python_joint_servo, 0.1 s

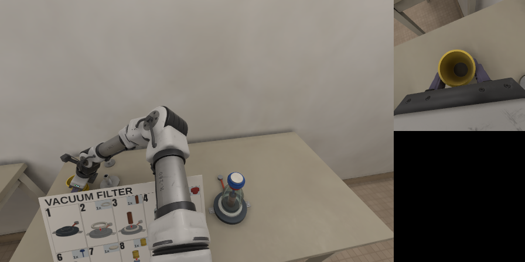R joints 3 104 -128 84 -49 21 -28, 752 411 32, 9 58 -81, 99 -14 0, 55. Torso joints 663. Base. Camera 255 -14 667, 77 -13 -62, -17 -99 0
arm.servo_j([0.057, 1.807, -2.229, 1.468, -0.862, 0.366, -0.495])
arm.gripper.move(0.055)
torso.move(0.663)
base.move(0.000, 0.000, 0.000)

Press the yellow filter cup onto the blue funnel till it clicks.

arm.servo_j([0.094, 1.851, -2.194, 1.506, -0.850, 0.400, -0.502])
arm.gripper.move(0.042)
base.move(0.000, 0.000, -0.001)
